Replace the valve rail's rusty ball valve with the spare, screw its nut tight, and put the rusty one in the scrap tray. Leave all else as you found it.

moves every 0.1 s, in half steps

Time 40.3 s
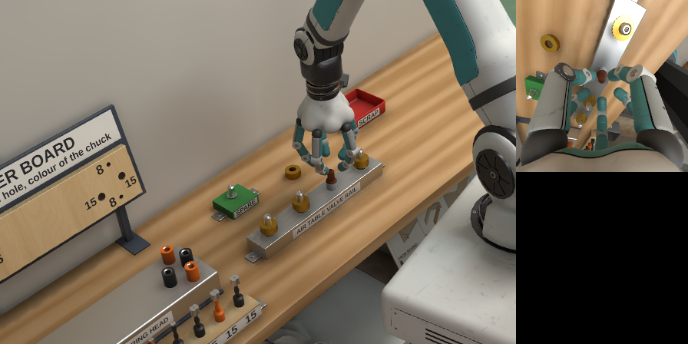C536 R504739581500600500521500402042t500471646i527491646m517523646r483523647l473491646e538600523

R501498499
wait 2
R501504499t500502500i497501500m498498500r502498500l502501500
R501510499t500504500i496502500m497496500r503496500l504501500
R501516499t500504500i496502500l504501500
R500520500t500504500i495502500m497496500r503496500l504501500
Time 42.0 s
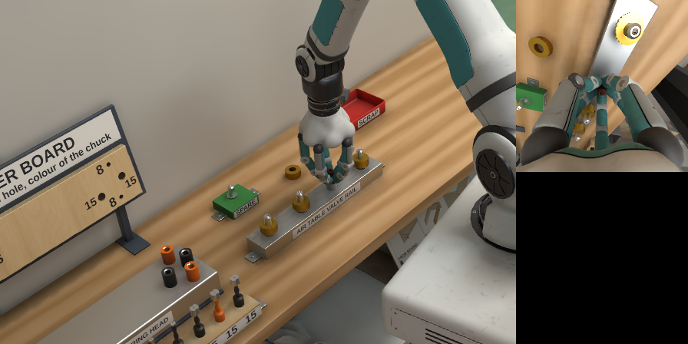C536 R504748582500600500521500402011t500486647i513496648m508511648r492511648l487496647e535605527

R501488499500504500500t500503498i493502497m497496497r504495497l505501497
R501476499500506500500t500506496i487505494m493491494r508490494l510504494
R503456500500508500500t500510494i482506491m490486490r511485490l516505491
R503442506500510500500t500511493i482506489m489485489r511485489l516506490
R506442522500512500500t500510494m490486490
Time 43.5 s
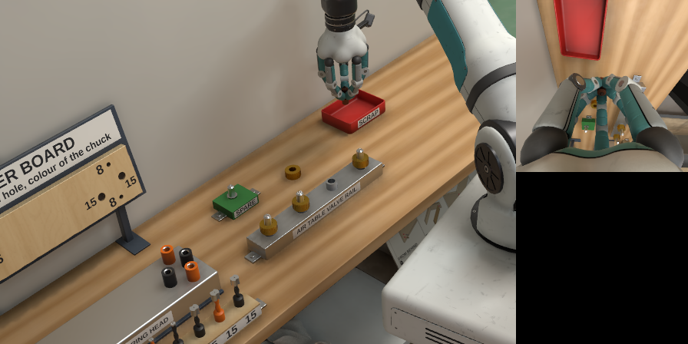C536 R516733632500600499494499400009t500487646i511496647m507510647r492510647l488496647e544626548

R518508583503502500500
R517512573
R515524560
R510532545
R506528525
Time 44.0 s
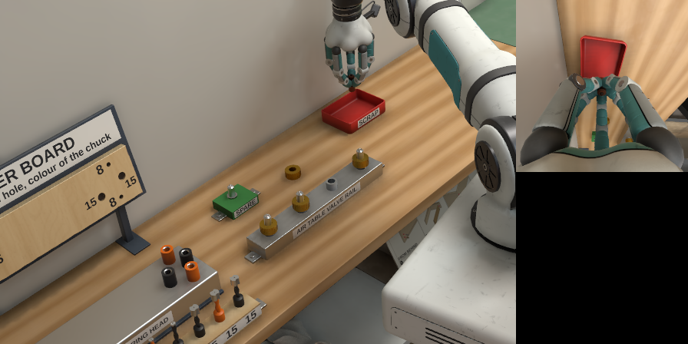C536 R521738653500600499493499400009t500487646i511496647m507510647r492510647l488496647e546653558

R503518508
hold
R500498497
hold
Ri483507489m491486490l515507491
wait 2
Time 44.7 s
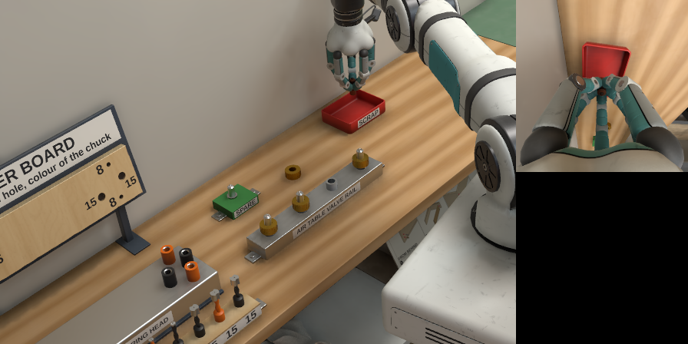C536 R521742655500600500493500400009t500487646i511496647m507510647r492510647l488496647e546658558

R498496496
hold
R500496494
hold
hold
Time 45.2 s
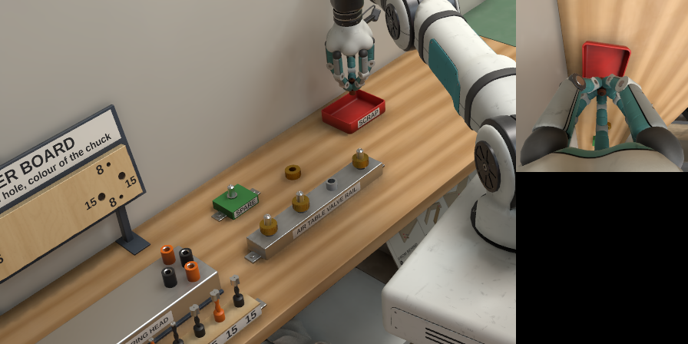C536 R521742655500600500493500400009t500487646i511496647m507510647r492510647l488496647e546657558

hold
R500508494
R498520493
R498534493
R500544494
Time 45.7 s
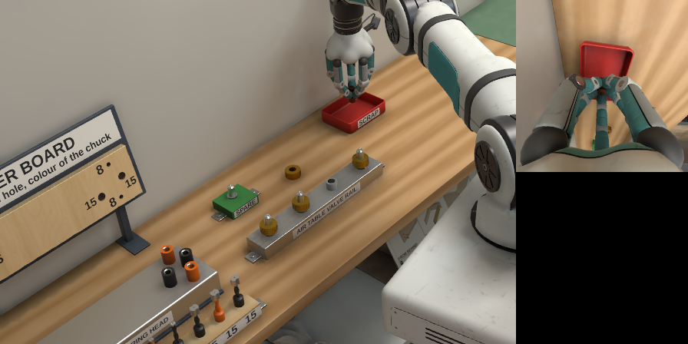C536 R521748654500600500493500400009t500487646i511496647m507510647r492510647l488496647e545659558

R500542494
R501528496
R500516497
R500508497
R501504496500498500500
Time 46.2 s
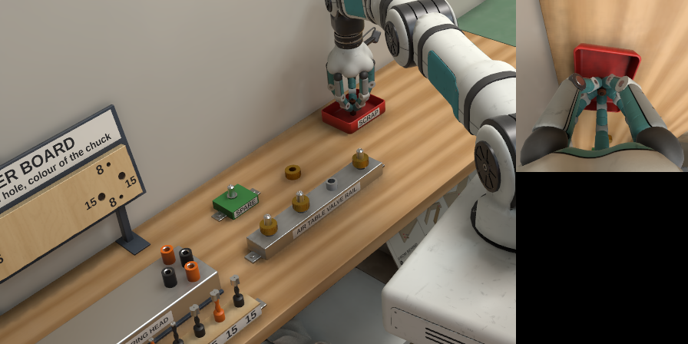C536 R521755654500600500493500400009t500487646i511496647m507510647r492510647l488496647e545665558

hold
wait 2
Rt500505497i491504495m495493496r506493495l508504496
R500496497500498500500t500500501i499500500m500499500r500499500l501500500
Rt500499500i501500500m500501500r500501500l499500500
R500498497500498500500
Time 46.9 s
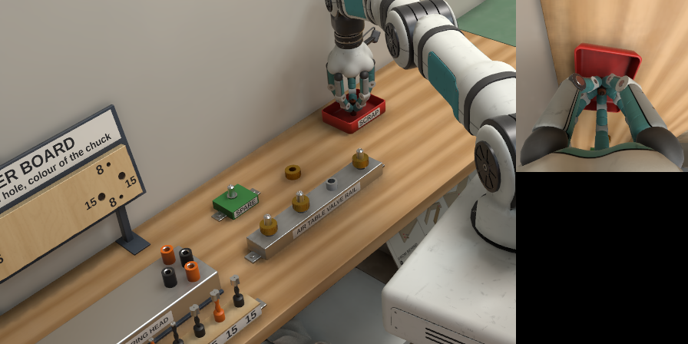C536 R521755654500600500495500400011t500486647i512496648m507510648r492511648l487496647e545665558

Rt500499499i501500499m500500499r500500499l499500499
R501494496m501501499r499501499
R501478496t500495499i505498499m503504499r497504499l495499499
R498460496500496500500t500492500i510497499m506508499r494509499l492497500
R494436492500490500500t500489500i511496499m507509500r494509499l490497500
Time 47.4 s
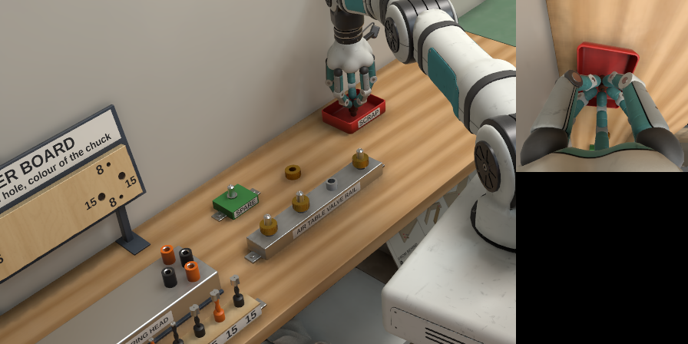C536 R521751654500600500496500400020t500481646i516495647m510514646r489514647l483495646e545662558

R488422483500486500500t500489500i511497500m507509500r494509500l490496500
R473428467501484501500t500494500
R456450448500482500500
R435472429500480500500
R421490415500480500500
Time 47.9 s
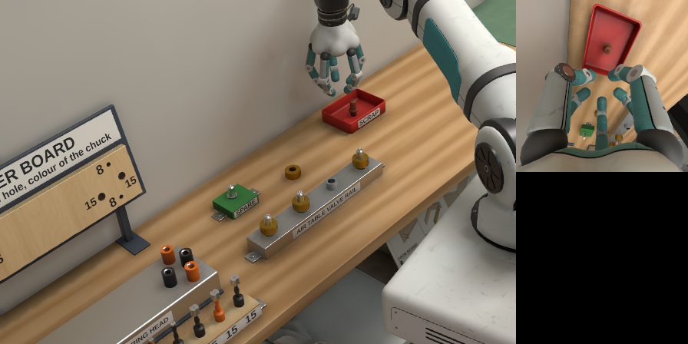C536 R511736643500600500512500401041t500472646i527491647m517523646r483523647l473491646e541638552

R413496408500482500500
R413498408500482500500
R416498408500480500500
R416498408499480499500
R415498409497482500500
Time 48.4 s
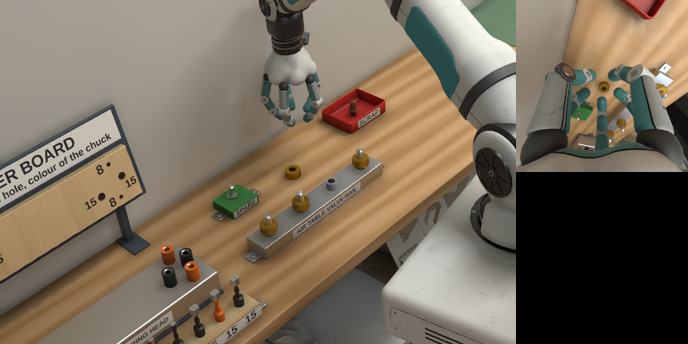C536 R487736619501600501530500405041t500472646i527491647m517523646r483523647l473491646e530623540

R415498409499482501500
R415496409500482500500
R418498409500484500500
R419504414499490501500
R428512422499494501500
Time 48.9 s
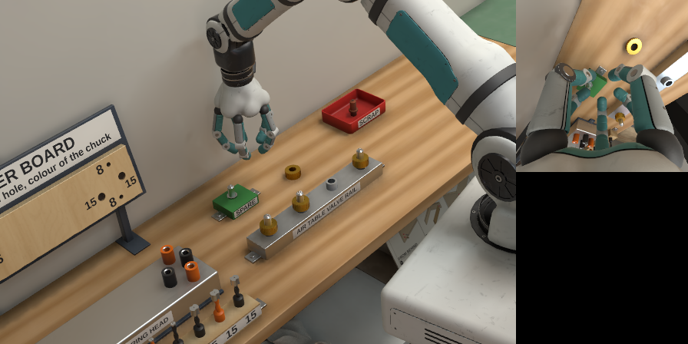C536 R466736596501600501544500410041t500472646i527491647m517523646r483523647l473491646e519618529

R447526442
R468538464
R485536484
R497522494
R503508500
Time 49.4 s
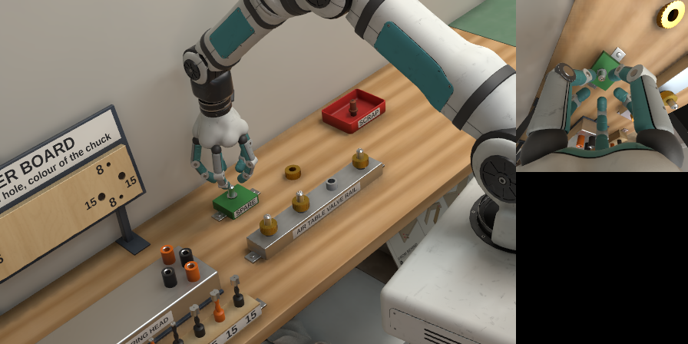C536 R455745585500600500545500411041t500472646i527491647m517523646r483523647l473491646e513622527

hold
hold
hold
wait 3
R504498501
hold
